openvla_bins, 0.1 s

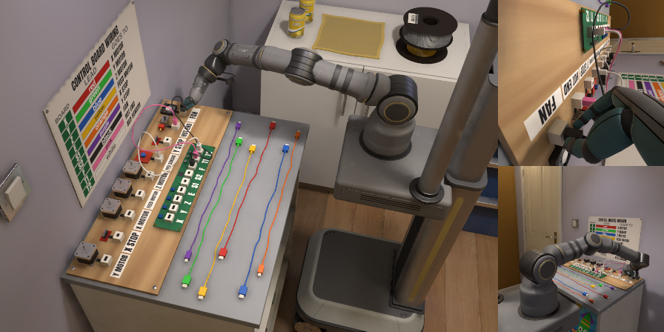R -208 -190 1609, -65 42 64, -22 70 -68, 6, tips 12 26 103, 13 52 106, 6 37 53. Base. Camera 1960, 0 -68 -74

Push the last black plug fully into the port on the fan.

133 122 119 128 128 128 14 128 128 128 128 128 128 128 128 128 128 128 128
